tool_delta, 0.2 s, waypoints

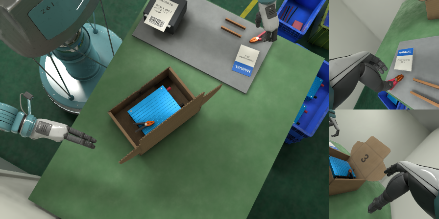R -259 1215 171, 55 82 -18, 78 -58 -25, 96, tips 15 -12 123, 21 105 124, 4 106 126. L 331 1327 559, 0 100 0, -43 0 90, 37, tips 15 -21 124, 21 -73 125, 4 -73 126. Base. Camera 1408, 0 98 21, 100 0 0

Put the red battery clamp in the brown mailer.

R500499501500500500500t500500500i500500500m500500500 L501499541500500500500t500500500i500500500m500500500 B500500500
